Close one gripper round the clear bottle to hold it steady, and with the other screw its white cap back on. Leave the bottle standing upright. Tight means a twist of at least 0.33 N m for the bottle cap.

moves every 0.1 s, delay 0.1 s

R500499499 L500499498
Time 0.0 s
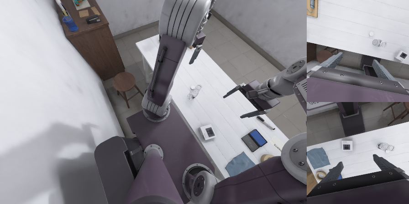C569 R603622293500600500452500588110e570541241 L548616370500600500548500412110e518536315

R500503501501502502500 L503500498500498500500
R500508503501505506500 L508501498500494500493
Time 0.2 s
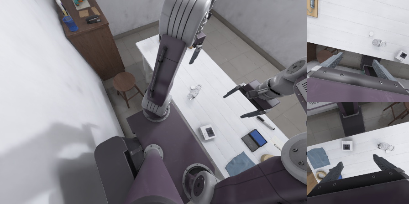C569 R603622294500600500452500588110e570541241 L548616370500600500548500412110e518536315

R500517509502511513500 L517504496500487500500
R501528516504517521500 L527507495500479500485
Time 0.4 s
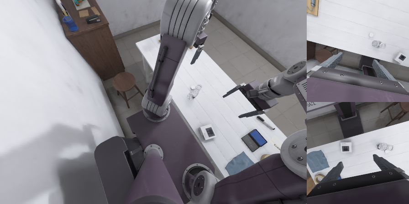C569 R603625295494600501457496590110e572542242 L551617370500600500554500416110e519536316

R501539522506523528500 L537511494500471500500
R499545527507528534500 L544514493500466500492
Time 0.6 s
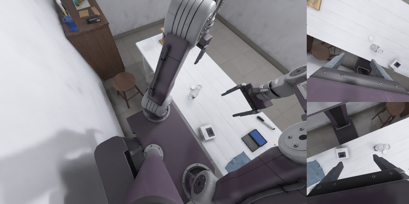C569 R603632299477597506472488595110e579548246 L557619369500600500568500427095e522537317

R497548531508531537500 L546517492501463499500
R495548532508532537500 L546519492501462499493
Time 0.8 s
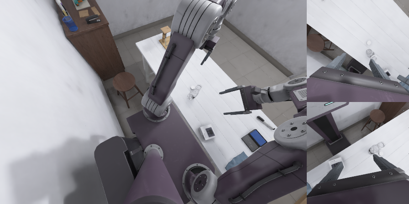C569 R602642305455587517498479598110e588558250 L567622368499600500585501447087e526540319

R492547531508532537500 L543522492500462499500
R491546532508532537500 L540527492500462499494
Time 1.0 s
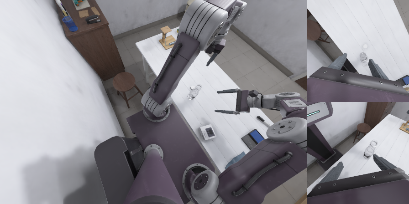C569 R601653313438571534526478594110e598571252 L576627366499600500596501473080e532543321

R490542529508531534500 L533530494501464499500
R490536524507527530500 L524531496501469499500
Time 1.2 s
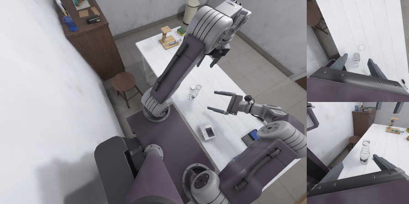C569 R599662320431551552552485584110e604585253 L585633365498600500600502501074e538547323

R492527518505521523500 L513525497500477498500
R494518511503514515500 L505517498500485498500
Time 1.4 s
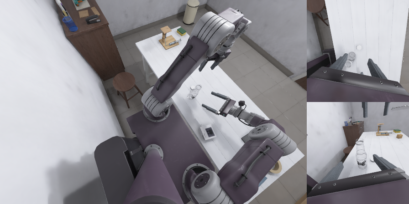C569 R597670324433534566568494573110e606597253 L589640364498600500597502523074e542551324

R496509505502508508500 L500509499501492499500
L499503499501497499497
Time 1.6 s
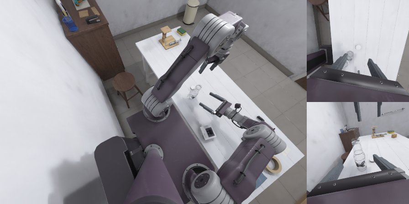C569 R596673326436527572574500567110e607604253 L590643364499600500595501532074e544553325

L500500499500500499497
L500499499
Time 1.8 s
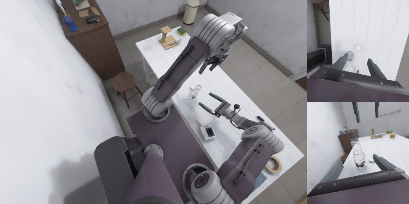C569 R596673327437526573576500566110e607606253 L590644364500600500594500533071e544553325

hold
hold
hold
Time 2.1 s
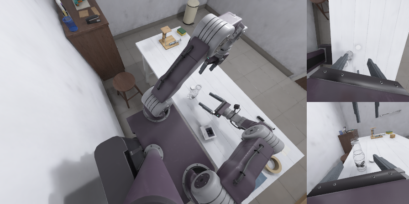C569 R596673327437526573576500565110e607606253 L590644364500600500595500533071e544553325

hold
R498498499 L499498498
hold
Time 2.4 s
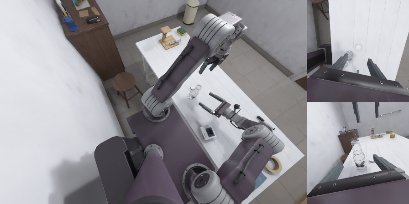C569 R596673327437526573576500565110e607606253 L590644364500600500595500533071e544553325

hold
L499499499
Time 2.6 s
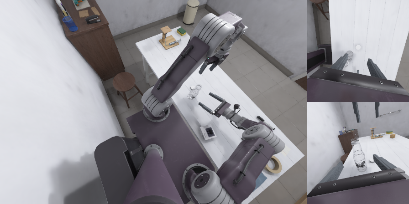C569 R596673327437526573576500565110e607605253 L590644364500600500595500532071e544553325

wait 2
R497499502
R493500507
R487506516
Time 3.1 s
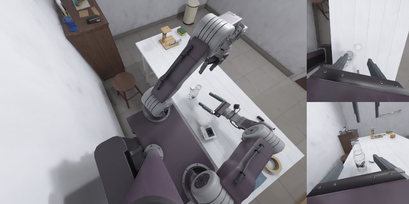C569 R595673327437526573576500566110e607605253 L590644364500600500595500532071e544553325

R480514524 L499499499
R476519529
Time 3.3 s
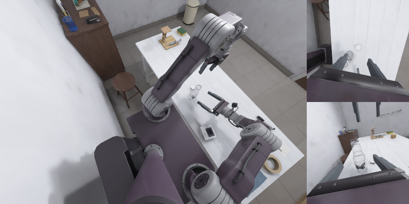C569 R593674331437526573575500566110e605607255 L590643364500600500595500532071e544553325

R475522529
R477521526
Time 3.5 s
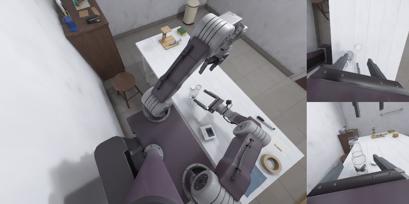C569 R588678337436526573575500566110e601612259 L590643364500600500595500532071e544553325

R480516522
R485510516
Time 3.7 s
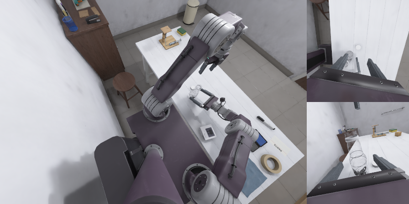C569 R583683343436526572575500566110e597618261 L590644364500600500595500532071e544553325

R490505510500500500460
R495502505500500500460
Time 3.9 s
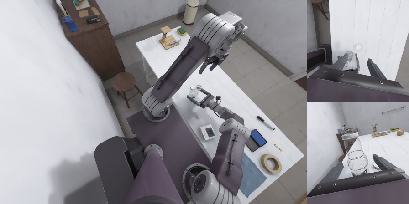C569 R579686347436526572575500566110e594622263 L590644364500600500595500532071e544553325

R499500501500501500460
R500499499501501499460
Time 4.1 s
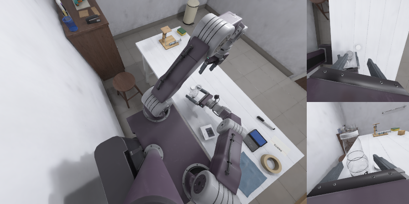C569 R578686348436526572575501566108e593624263 L590644364500600500595500532071e544553325

R500499499501500499460
R499499499500500500460
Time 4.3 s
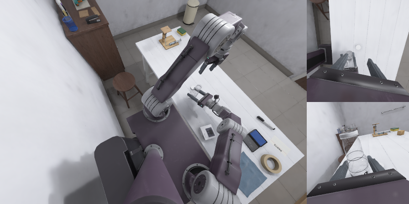C569 R578686348436526573575500566068e593624263 L590644364500600500595500532071e544553325

R499499498500500500490
R499495498500500500490 L500504499
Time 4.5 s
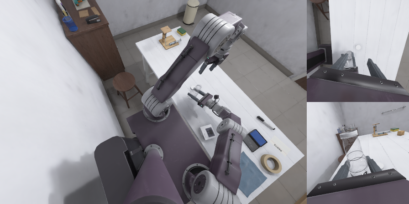C569 R578687348436526573575500566059e593624263 L590644364500600500595500532071e544553325

R500489498500500500490 L500513499
R499484491500500500490 L499529499
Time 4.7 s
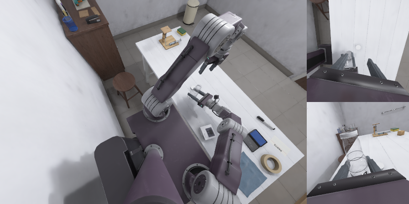C569 R578686348436526573575500566059e593623264 L590644364500600500595500532071e544553325

R496481480 L500545500
R494490476 L500556500
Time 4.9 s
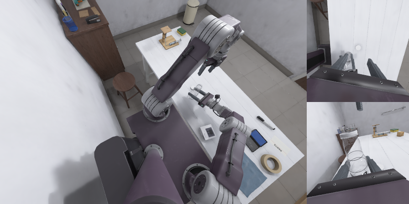C569 R578683347437526573576500565058e594617264 L590650364500600500595500532071e546555327

R494508478 L500561500
R496517485 L500561500501499500500
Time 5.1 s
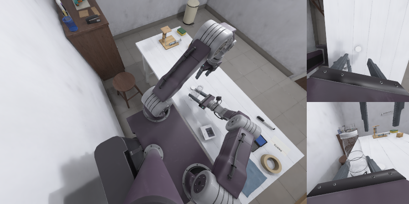C569 R577680342437526573576500565058e596610264 L590662364500600499595501532071e549560329

R498515493 L500559500
R499508497 L500548499
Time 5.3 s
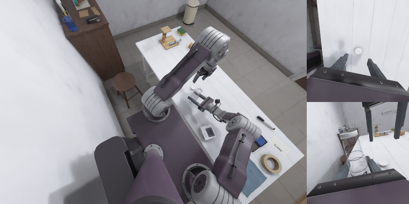C569 R576684339437526573575500566058e597613263 L590676364499600499594501533071e553568332

L499533499
L499517499
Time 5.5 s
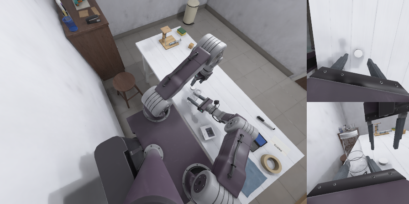C569 R576686338436526573575500566058e596615263 L590687364499600499594501533071e555575335

hold
hold
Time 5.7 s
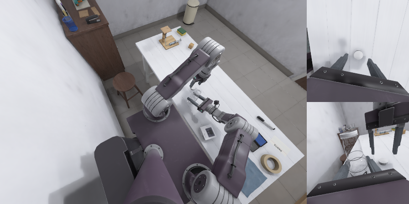C569 R576687338436526573575500566058e597615263 L590692364499600500594501533071e556578335

hold
hold
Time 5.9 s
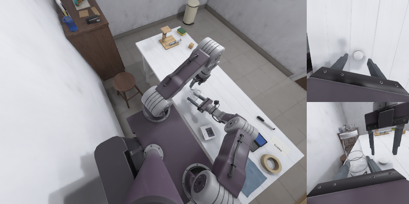C569 R576687338436526573575500566058e597615263 L590692364499600500594500533071e556578335

hold
R500500499
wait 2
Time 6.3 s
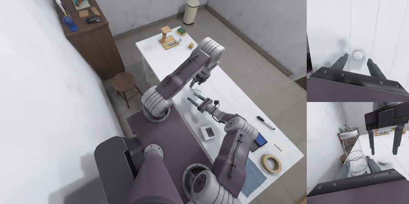C569 R576687338436526573575500566058e597615263 L590692365500600500594500533071e556578336

L501503500
L501508500
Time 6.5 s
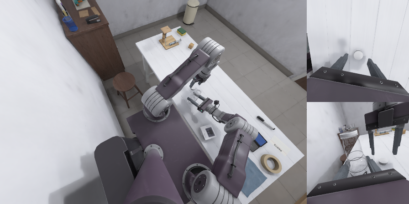C569 R576687338436526573575500566058e597615263 L590692365500600500594500533071e556578336

L501514500500501500500
L500519500
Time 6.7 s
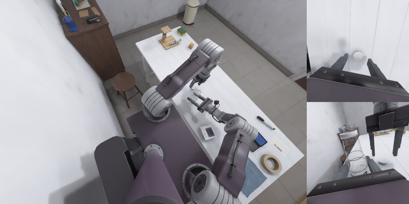C569 R576687338436526573575500566058e597615263 L590695365499600500594501533071e557580336

L500519499
L500516499
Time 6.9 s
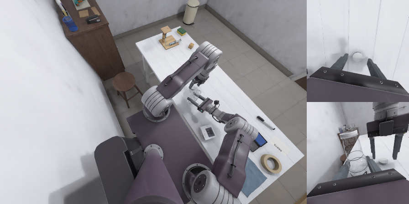C569 R576687338436526573575500566058e597615263 L591699365499600500595501532071e558583337

L500511499
L500506499500500499460
